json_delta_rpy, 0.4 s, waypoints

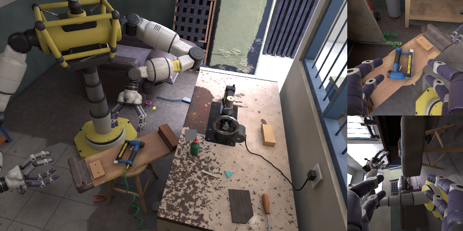R 561 -409 537, -19 97 -14, 2 -14 -99, 135, tips 29 -80 235, 29 81 234, -29 80 234, -29 -81 235. L 561 99 677, 48 -34 -81, -58 -81 0, 144, tips 30 85 235, 29 -85 235, -29 -85 235, -29 85 235. Camera 1637 -139 1797, -64 34 -69, 44 90 3

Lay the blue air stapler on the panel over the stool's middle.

{"done": true}
